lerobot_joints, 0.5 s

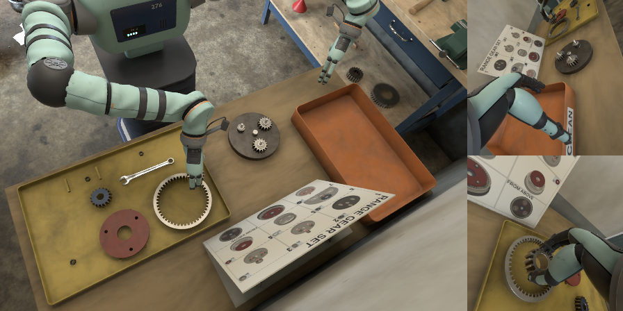R joints 112 35 -100 91 101 -97 142, 566 -53 111, 0 -1 -100, 87 -50 0, 38, tips 13 12 105, 19 63 105, 6 63 105. L joints 58 112 -57 95 160 -70 -40, 437 462 177, 0 0 -100, -64 77 0, 81, tips 13 10 103, 18 -89 104, 3 -90 105. Torso joints 226. Base. Camera 833 -184 890, -32 29 -90, 47 88 12
{"right_j1.pos": 112.4, "right_j2.pos": 35.4, "right_j3.pos": -99.6, "right_j4.pos": 91.0, "right_j5.pos": 101.3, "right_j6.pos": -96.6, "right_j7.pos": 141.6, "right_grip.pos": 47, "right_thumb_x.pos": 12.5, "right_thumb_y.pos": 12.2, "right_thumb_z.pos": 104.5, "right_index_x.pos": 19.4, "right_index_y.pos": 63.1, "right_index_z.pos": 105.2, "right_middle_x.pos": 6.4, "right_middle_y.pos": 62.7, "right_middle_z.pos": 105.2, "left_j1.pos": 58.5, "left_j2.pos": 111.6, "left_j3.pos": -57.3, "left_j4.pos": 94.9, "left_j5.pos": 160.4, "left_j6.pos": -70.0, "left_j7.pos": -40.2, "left_grip.pos": 100, "left_thumb_x.pos": 12.7, "left_thumb_y.pos": 10.3, "left_thumb_z.pos": 103.3, "left_index_x.pos": 17.8, "left_index_y.pos": -89.0, "left_index_z.pos": 104.3, "left_middle_x.pos": 3.4, "left_middle_y.pos": -89.5, "left_middle_z.pos": 105.2, "t1.pos": 225.8, "forward.pos": 0.0, "left.pos": 0.0, "turn_left.pos": 0.0}

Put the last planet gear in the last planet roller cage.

{"right_j1.pos": 116.6, "right_j2.pos": 19.0, "right_j3.pos": -96.6, "right_j4.pos": 87.8, "right_j5.pos": 103.6, "right_j6.pos": -97.9, "right_j7.pos": 145.7, "right_grip.pos": 29, "right_thumb_x.pos": 13.8, "right_thumb_y.pos": 33.1, "right_thumb_z.pos": 100.6, "right_index_x.pos": 18.7, "right_index_y.pos": 53.6, "right_index_z.pos": 103.6, "right_middle_x.pos": 5.2, "right_middle_y.pos": 51.9, "right_middle_z.pos": 102.2, "left_j1.pos": 58.5, "left_j2.pos": 111.6, "left_j3.pos": -57.3, "left_j4.pos": 95.0, "left_j5.pos": 160.3, "left_j6.pos": -70.0, "left_j7.pos": -40.1, "left_grip.pos": 100, "left_thumb_x.pos": 12.7, "left_thumb_y.pos": 10.3, "left_thumb_z.pos": 103.3, "left_index_x.pos": 17.8, "left_index_y.pos": -89.0, "left_index_z.pos": 104.3, "left_middle_x.pos": 3.4, "left_middle_y.pos": -89.5, "left_middle_z.pos": 105.2, "t1.pos": 225.8, "forward.pos": 0.0, "left.pos": 0.0, "turn_left.pos": 0.0}
